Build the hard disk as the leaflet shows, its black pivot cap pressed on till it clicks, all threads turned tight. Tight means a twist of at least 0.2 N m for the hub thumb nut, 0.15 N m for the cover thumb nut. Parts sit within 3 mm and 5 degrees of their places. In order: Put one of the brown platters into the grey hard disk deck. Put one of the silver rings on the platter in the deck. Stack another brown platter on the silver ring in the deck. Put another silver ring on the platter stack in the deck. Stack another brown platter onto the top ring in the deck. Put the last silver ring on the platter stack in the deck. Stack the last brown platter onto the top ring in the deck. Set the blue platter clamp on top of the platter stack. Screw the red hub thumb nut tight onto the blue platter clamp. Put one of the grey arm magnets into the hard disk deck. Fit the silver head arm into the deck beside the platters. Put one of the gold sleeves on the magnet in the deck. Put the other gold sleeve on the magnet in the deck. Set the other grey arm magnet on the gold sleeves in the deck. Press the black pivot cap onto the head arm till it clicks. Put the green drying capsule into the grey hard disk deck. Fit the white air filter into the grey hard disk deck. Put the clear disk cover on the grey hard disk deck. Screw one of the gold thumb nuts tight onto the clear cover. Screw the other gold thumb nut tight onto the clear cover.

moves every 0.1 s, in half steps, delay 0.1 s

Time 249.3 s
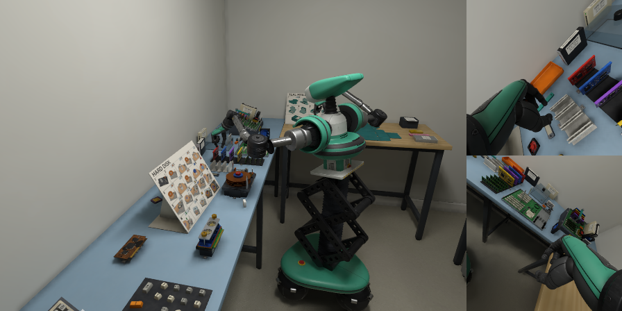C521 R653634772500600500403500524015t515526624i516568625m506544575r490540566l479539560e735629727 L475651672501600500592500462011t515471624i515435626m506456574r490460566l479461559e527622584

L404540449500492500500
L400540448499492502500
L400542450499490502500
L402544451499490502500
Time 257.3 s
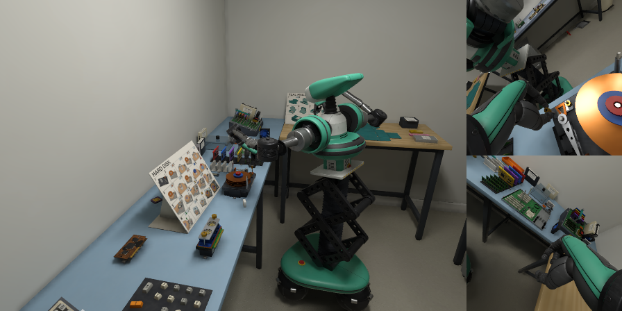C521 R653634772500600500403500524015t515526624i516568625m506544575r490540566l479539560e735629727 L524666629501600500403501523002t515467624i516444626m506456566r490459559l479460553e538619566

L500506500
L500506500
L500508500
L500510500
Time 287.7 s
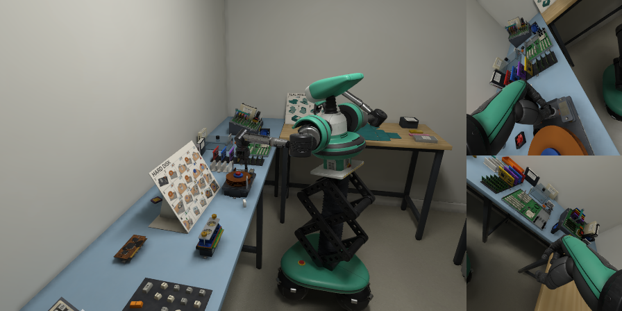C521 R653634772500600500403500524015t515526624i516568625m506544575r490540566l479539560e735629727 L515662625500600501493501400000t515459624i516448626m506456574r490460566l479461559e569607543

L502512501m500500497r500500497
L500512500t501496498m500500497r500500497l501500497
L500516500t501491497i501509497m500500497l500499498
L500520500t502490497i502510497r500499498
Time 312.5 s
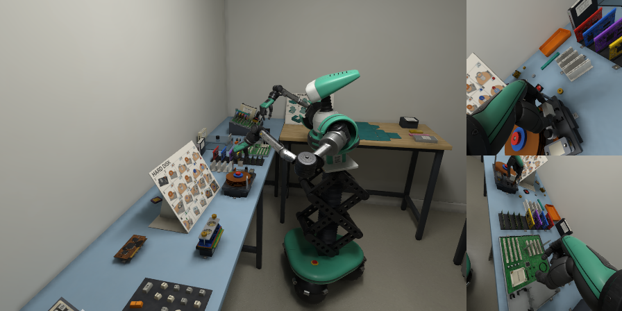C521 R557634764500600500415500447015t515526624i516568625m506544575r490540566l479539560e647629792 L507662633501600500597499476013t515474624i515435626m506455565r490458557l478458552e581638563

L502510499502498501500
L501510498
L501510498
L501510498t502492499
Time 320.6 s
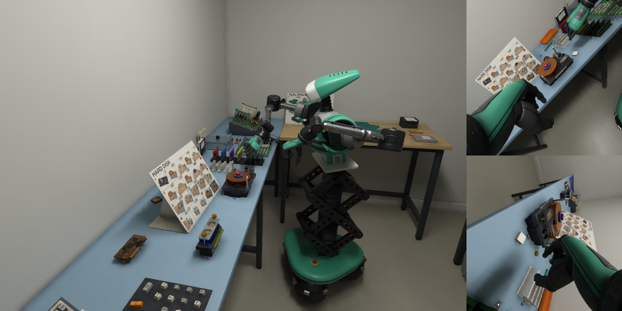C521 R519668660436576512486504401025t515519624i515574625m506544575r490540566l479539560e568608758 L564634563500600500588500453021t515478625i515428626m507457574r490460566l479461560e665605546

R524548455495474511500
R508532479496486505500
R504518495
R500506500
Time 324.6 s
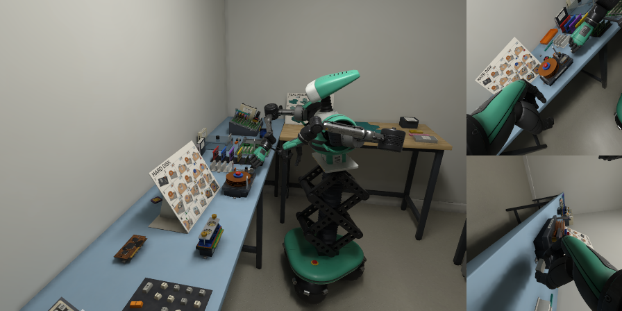C521 R523679648438578497490489401014t515525625i515564625m507544568r490541561l479540556e565621755 L564634563500600500588500453021t515478625i515428626m507457574r490460566l479461560e665605546

R485462496462552460500
R483462493459552461500e501518498
R482466491459552461500
R477470487459552463500
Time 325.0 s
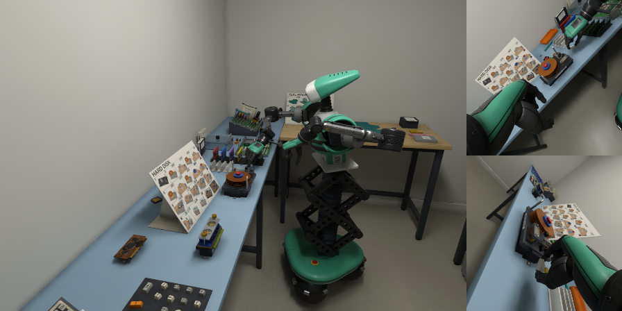C521 R522671647462592491449471419014t515525625i515564625m507544568r490541561l479540556e565626755 L564634563500600500588500452021t515478625i515428626m507457574r490460566l479461560e665605546

R475474486456552464500
R473480486456552466500
R471486483456550466500t501507499r499501499l500500499e497534480
R472490481453550468500t501508499i501494499m500500499e498534477
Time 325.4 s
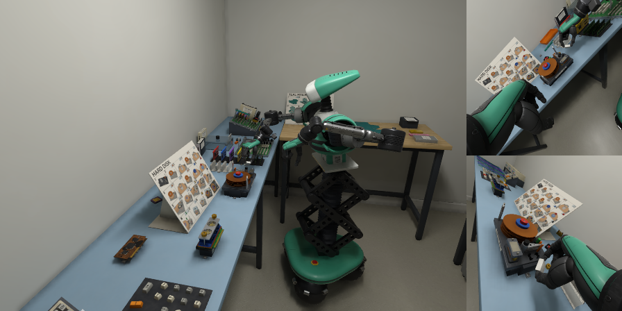C521 R517666643481594472416470456014t515525625i515564625m507544568r490541561l479540556e565633752 L564634563500600500588500453021t515478625i515428626m507457574r490460566l479461560e665605546

R472490481453552470500t501509498i501493498r500501498l500501498e501538475
R474488482453552470500i501492498m500500498e502540471
R475486485454550472500t500508498i501491498m500500498r500501498l500501498e502538471
R481486488461542478500
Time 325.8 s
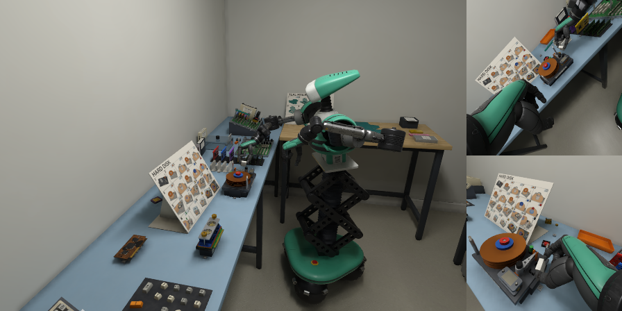C521 R512663638487583446401484499013t515526624i515565626m507544567r490542559l478541554e565640747 L564634563500600500588500453021t515478625i515428626m507457574r490460566l479461560e665605546

R486488490470530483500t500507498i501493498
R493496494484516491500t500505499i501495499l501500500
R498504499494506498500m500500501r500499501l501499501
R500504500m500500502l501499502
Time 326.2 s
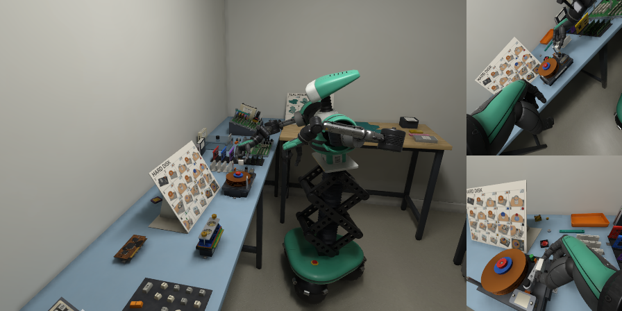C521 R508661635483571432403500524014t515526624i515564626m507544565r490543558l478541553e565646742 L564634563500600500588500452021t515478625i515428626m507457574r490460566l479461560e665605546

Rr500499502
hold
R502500501
hold
hold
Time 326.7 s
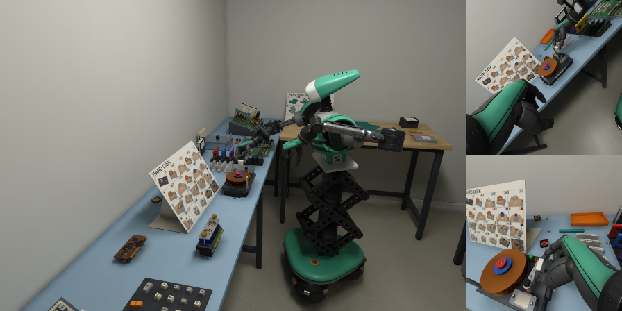C521 R508661635482571432403499525014t515526624i515565626m507544567r490541560l479540555e565646742 L564634563500600500588500452021t515478625i515428626m507457574r490460566l479461560e665605546

R500500500
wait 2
R500500500
R500504500
R500508500
R500510500
R500510500501502498500
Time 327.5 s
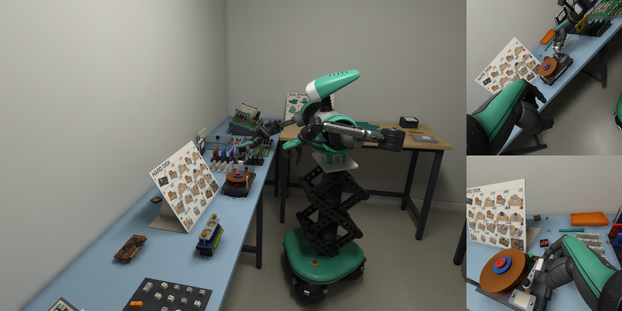C521 R508663635482571432403499525014t515526624i515565626m507544567r490541560l479540555e566647742 L564634563500600500588500452021t515478625i515428626m507457574r490460566l479461560e665605546

R501510498
R501510498
R501510498
R500510500
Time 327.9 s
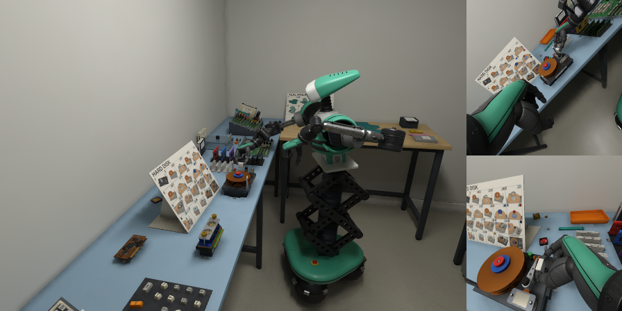C521 R508665635482571432403500526014t515526624i515565626m507544567r490541560l479540555e566648742 L564634563500600500588500453021t515478625i515428626m507457574r490460566l479461560e665605546

R500510500
R500510500
R500512500
R500512500500502500500t501506499
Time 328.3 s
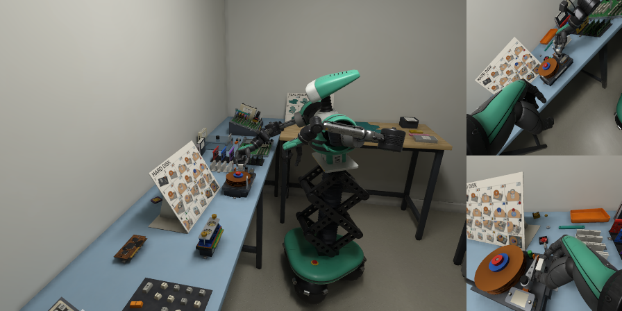C521 R508667635482571432403500525014t515526624i515565626m507544567r490541560l479540555e566649742 L564634563500600500588500453021t515478625i515428626m507457574r490460566l479461560e665605546

R500510500
R501508498
R501508498e498496501
R500506500e498496501
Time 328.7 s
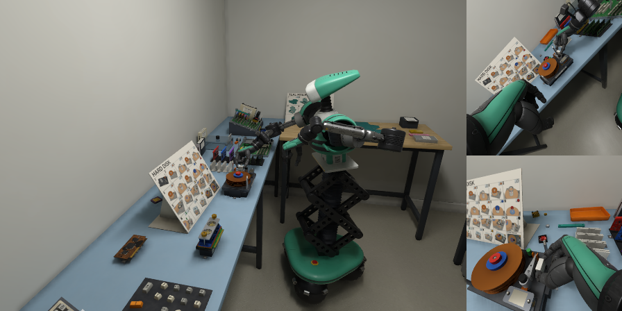C521 R508670635482571432404500526014t515526624i515565626m507544567r490541560l479540555e567650741 L564634563500600500588500453021t515478625i515428626m507457574r490460566l479461560e665605546

R499504502
R502504501501500498500
R502506501
R500508500
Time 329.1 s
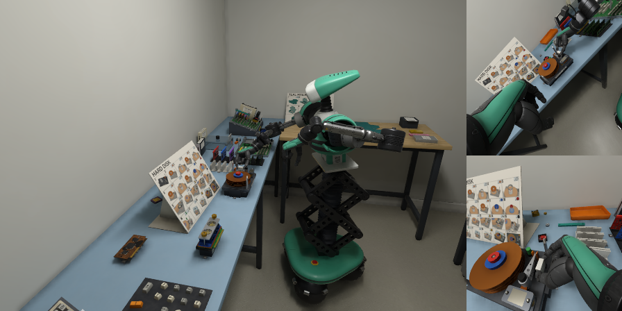C521 R508671635482571432404500526014t515526624i515565626m507544567r490541560l479540555e567650742 L564634563500600500588500452021t515478625i515428626m507457574r490460566l479461560e665605546

R500510500
R500510500
hold
hold
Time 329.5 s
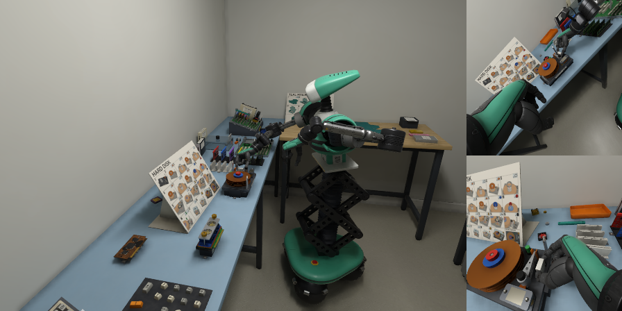C521 R508673635482571432404501526014t515526624i515565626m507544567r490541560l479540555e567651742 L564634563500600500588500453021t515478625i515428626m507457574r490460566l479461560e665605546

hold
Rt501503499i500497499
Rt499500500i499500500
Rt500499500i500501500
Rt500498500i500502500
Rt500498500i500502500
Rt500497500i500503500
Rt500495500i500508500m500500502r500500502l500500502
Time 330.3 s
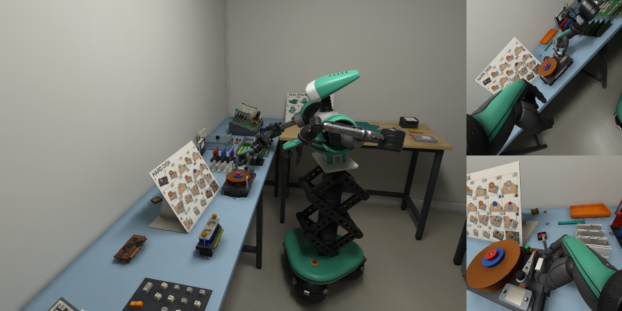C521 R508673635482572433404501526017t515523624i515567626m507544567r490541560l479540555e567651742 L564634563500600500588500452021t515478625i515428626m507457574r490460566l479461560e665605546

Rt500497500i500506500r500499503l500499503
Rm499499505r500498503l500499504
Rm499499505r500499503
Ri500500499
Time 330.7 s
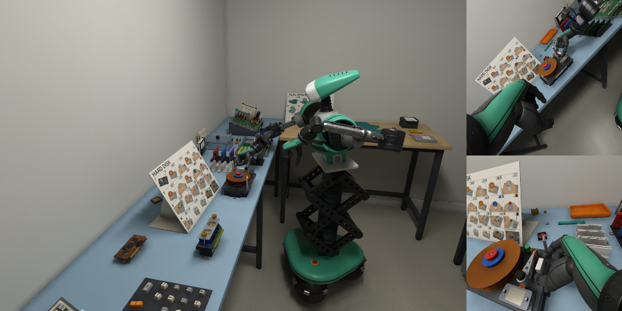C521 R508673635482572432404501526024t515520624i515574626m506543571r490540563l478539558e567651742 L564634563500600500588500452021t515478625i515428626m507457574r490460566l479461560e665605546

Rr500500502
hold
Rr500500501l500500501
hold
R500494500t500499500i500501500
R500482500
R500468506
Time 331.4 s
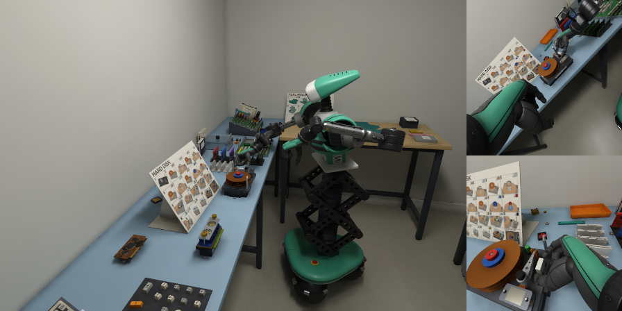C521 R508673635482572432404501526024t515520624i515574625m506543574r490540566l478539560e567651742 L564634563500600500588500453021t515478625i515428626m507457574r490460566l479461560e665605546

R501460517
R492462543506498500500e500472535
R479476581513496499500e507464560
R467488607517494499500e520464576
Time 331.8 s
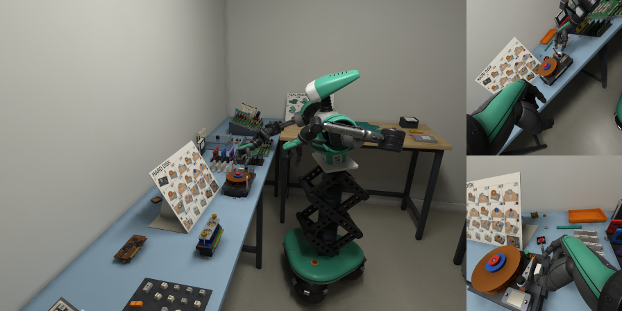C521 R508666639482573434403500526025t515519624i515574625m506543574r490540566l478539560e567647745 L564634563500600501588500453021t515478625i515428626m507457574r490460566l479461560e665605546

R464492619518492497500e528466577
R463486622520492497500e529462571
R464488623520494497500e531464565
R463488620520494497500e531466557
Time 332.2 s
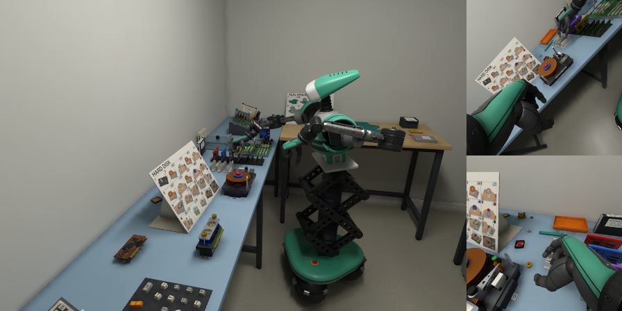C521 R500663664487581443402499521025t515519624i515575625m506543574r490540566l478539560e572639761 L564634563500600501588500453021t515478625i515428626m507457574r490460566l479461560e665605546

R463488620520494497500e532468549
R463486620520492497500e530470542
R465488621521492498500e527474535
R463488620521494498500e523478528
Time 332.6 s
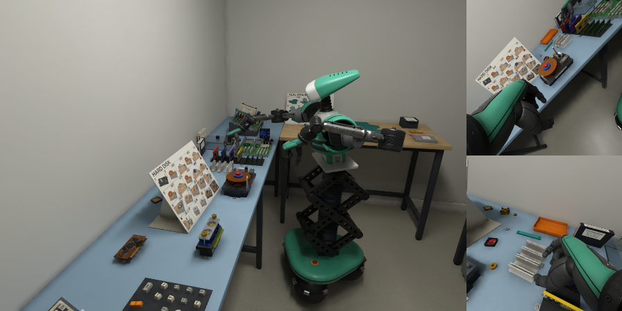C521 R493661690491588454401498516025t515519624i515575625m506543574r490540566l478539560e579633772 L564634563500600501588500453021t515478625i515428626m507457574r490460566l479461560e665605546

R463488620520494497500e521480523
R463488620520494497500e516482517
R463490622521494498500
R463490620521492498500
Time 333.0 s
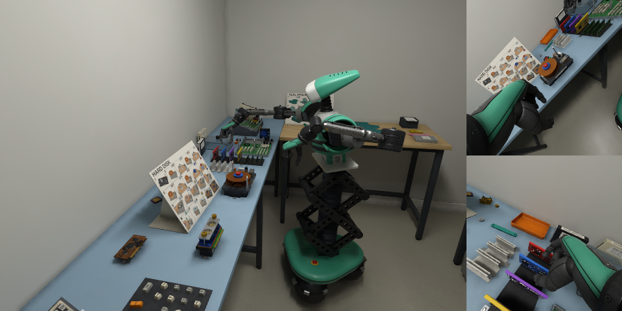C521 R485659717495594467401498511025t515519624i515575625m506543574r490540566l478539560e583628777 L564634563500600501588500452021t515478625i515428626m507457574r490460566l479461560e665605546

R465492621520492497500
R465492621519494499500
R463492620521494500500
R463496620521494498500
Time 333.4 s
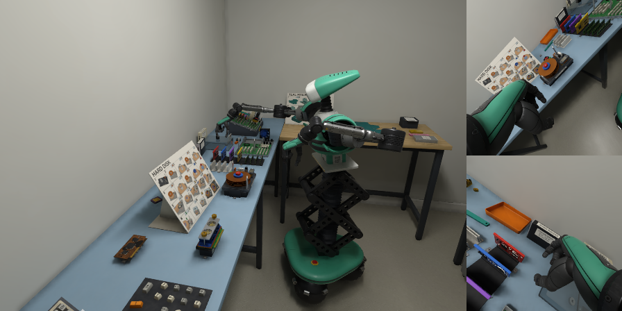C521 R477657744498598480400499505025t515519624i515575625m506543574r490540566l478539560e583626777 L564634563500600500588500453021t515478625i515428626m507457574r490460566l479461560e665605546

R464500619521494498500e473482478
R469506608519494499500e472482475
R476514585517494499500
R483518553513496499500
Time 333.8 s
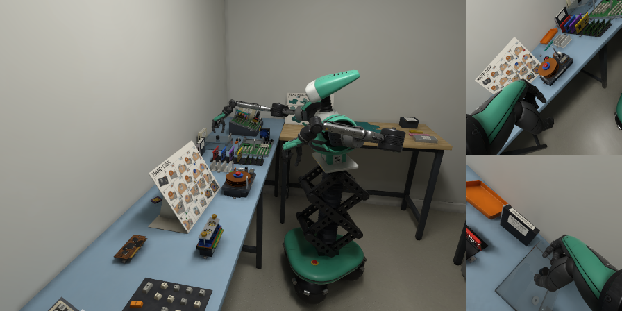C521 R470657769500600494400500500025t515519624i515575625m506543574r490540566l478539560e578623773 L564634563500600500588500453021t515478625i515428626m507457574r490460566l479461560e665605546

R491516522
R497510503
hold
R500500500
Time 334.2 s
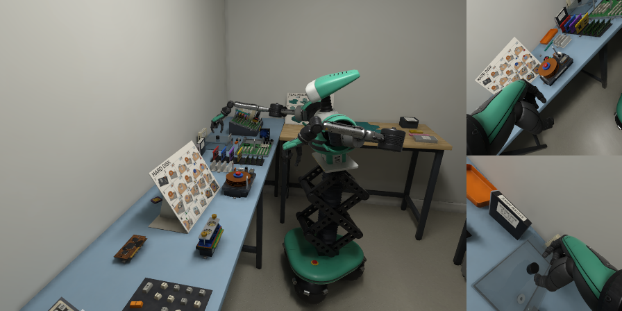C521 R468660776500600499400500498025t515519624i515575625m506543574r490540566l478539560e575623769 L564634563500600500588500453021t515478625i515428626m507457574r490460566l479461560e665605546

hold
hold
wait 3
R502514499
R503530497
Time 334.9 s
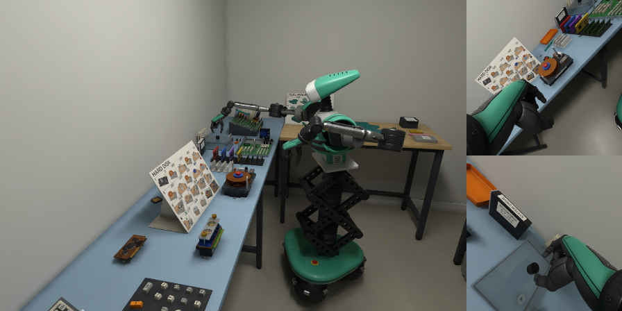C521 R468661776500600500400500498025t515519624i515575625m506543574r490540566l478539560e575623769 L564634563500600500588500452021t515478625i515428626m507457574r490460566l479461560e665605546

R502538499
R500534500
R500526500
R501518498
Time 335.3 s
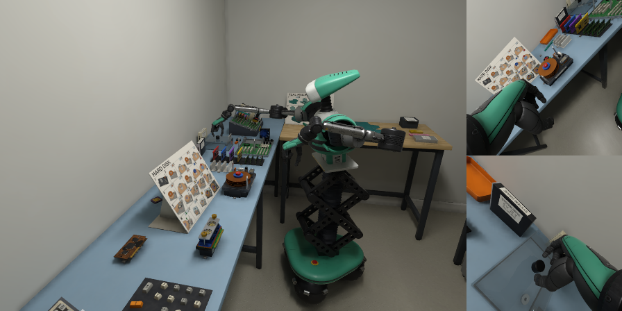C521 R468667776500600500400500498025t515519624i515575625m506543574r490540566l478539560e576626770 L564634563500600500588500452021t515478625i515428626m507457574r490460566l479461560e665605546

R501510498
R500502500
hold
hold
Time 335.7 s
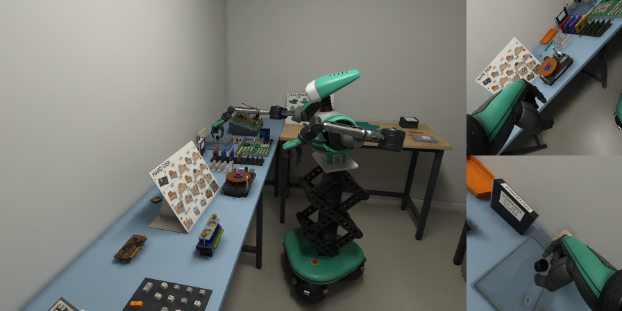C521 R468670776500600500400500498025t515519624i515575625m506543574r490540566l478539560e576627770 L564634563500600500588500452021t515478625i515428626m507457574r490460566l479461560e665605546

Rt500503500i499498500
Rt500505500i499496500
Rt500505500i500496500
Rt500505500i500496500
Rt500504500i500496500
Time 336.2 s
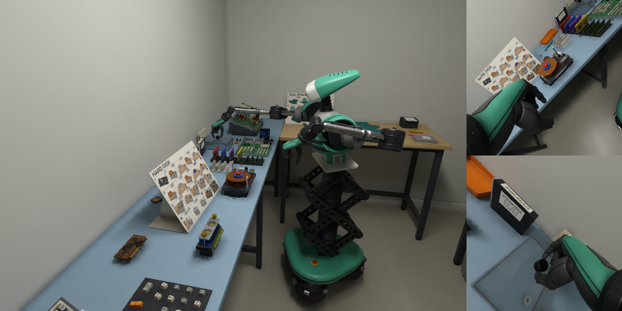C521 R468670776500600500400500498019t515524624i515572625m506543574r490540566l478539560e576627770 L564634563500600500588500453021t515478625i515428626m507457574r490460566l479461560e665605546

Rt500504500i500496500
Rt500504500i500496500
Rt500499500i500496500
Ri500496500
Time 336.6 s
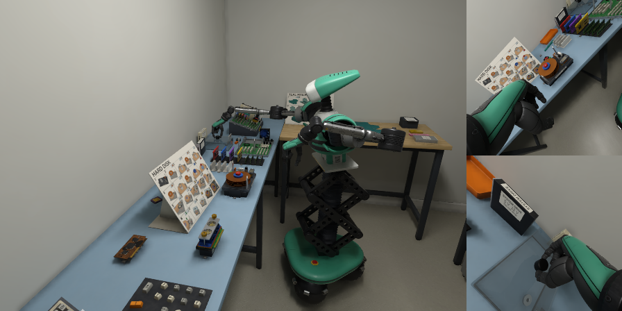C521 R468670776500600500400500498013t515527625i515568625m506543574r490540566l478539560e576627770 L564634563500600500588500452021t515478625i515428626m507457574r490460566l479461560e665605546

Rt500503499i500498499
Rt501511498i501492498m500501499r500501498l501500498
Rt501517496i502487496m500500497r500500497
R500498500t501518495i502484495l501500497
R500486500m500500497r500500497
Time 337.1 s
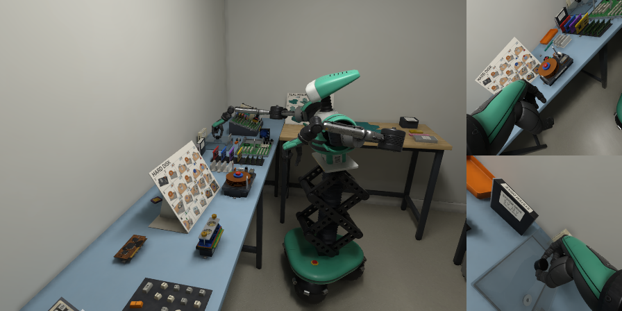C521 R468670776500600500400500498011t515529624i516566625m506543572r490540564l479539558e576627770 L564634563500600500588500452021t515478625i515428626m507457574r490460566l479461560e665605546

R500468500i502484495m500500497r500500497l501500497
R502440499m500500497r500500497
R507412496m500500497r500500497l500500498
R515390492500496500500m500500497r500500497l500500498
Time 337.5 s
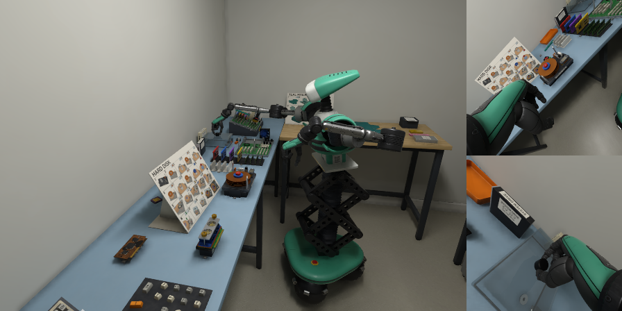C521 R468662776500600500400500498010t515529624i515566625m506543568r490540561l479539555e576625770 L564634563500600500588500452021t515478625i515428626m507457574r490460566l479461560e665605546

R520376489500490500500e505450506
R527374485500474500500m500500497r500501498l500501498e500448500
R532376482500458500500e495452488
R538376478500448500500e490444478
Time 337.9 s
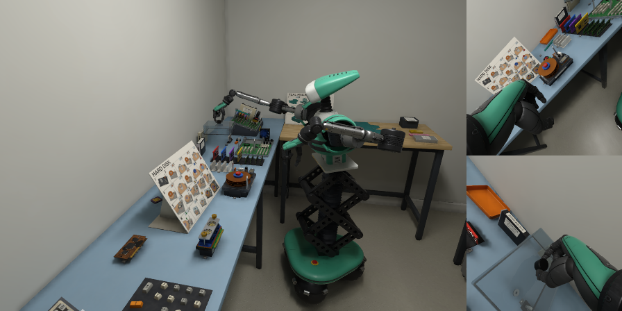C521 R473636773500600500401500485011t515529624i515566625m506543565r491540558l479540553e576616771 L564634563500600500588500452021t515478625i515428626m507457574r490460566l479461560e665605546

R545382474500446500500m500501499r499501499l500501499
R553386467500446500500
R561394463501446498500
R575412455499446498500m500501499r500501499l500501499
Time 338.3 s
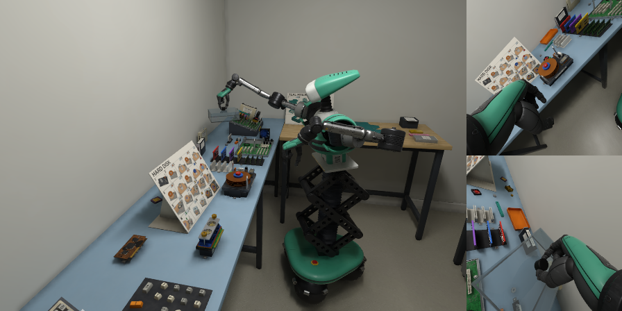C521 R483612767499600500415499448011t515529624i515566625m506544563r490541557l478541552e574604767 L564634563500600500588500453021t515478625i515428626m507457574r490460566l479461560e665605546

R587442450499446498500
R584506456501446498500
R569568462499446498500e536564554
R547608474499448498500e532566547
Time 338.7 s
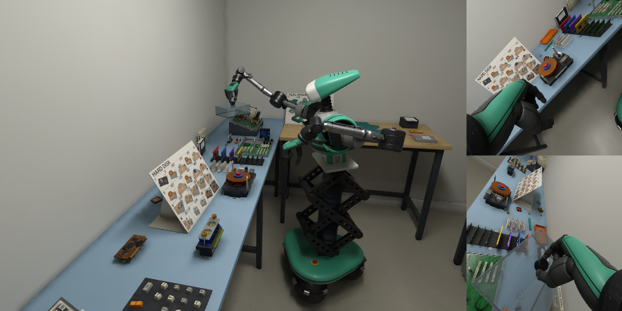C521 R500606758499600501442500418011t515529624i515566625m506545562r490542556l478542551e578603770 L565634563500600501588500452021t515478625i515428626m507457574r490460566l479461560e665605546

R527618485499450498500
R513604491499458498500
R506574493499468498500
R503538497499482498500
